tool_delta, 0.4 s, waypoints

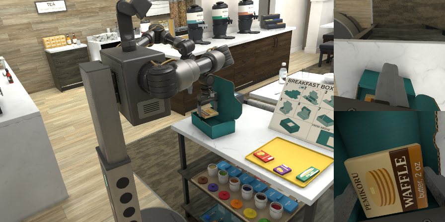R 182 631 1345, 0 100 0, -92 0 -39, 95. L 95 548 1502, 0 100 0, 91 0 41, 0. Base. Camera 719, -4 41 91, 99 10 0

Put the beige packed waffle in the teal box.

R501499564500500500496 L499500500500500500502 B500500500
